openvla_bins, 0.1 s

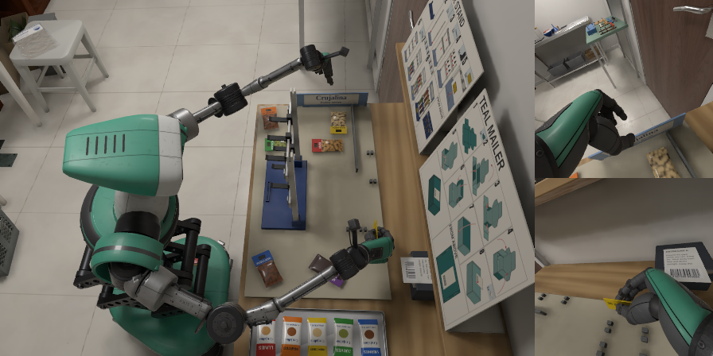R 318 158 1328, 9 -27 96, 100 6 -8, 0, tips 15 41 124, 23 54 125, 6 54 125, -10 40 59, -21 40 54. L 223 -354 1600, 37 54 76, -5 83 -56, 15, tips 15 -25 124, 15 -68 125, 6 -43 75, -10 -41 66, -21 -39 60. Base. Camera 2079, -7 -57 -82

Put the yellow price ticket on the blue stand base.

113 129 131 130 122 138 1 128 128 128 128 128 128 128 128 128 128 128 128 128 128 128 128 128 128 128 128 128 41 128 128 128 128 128 128 128 128 128 128 128 128 128 128 128 128 128 128
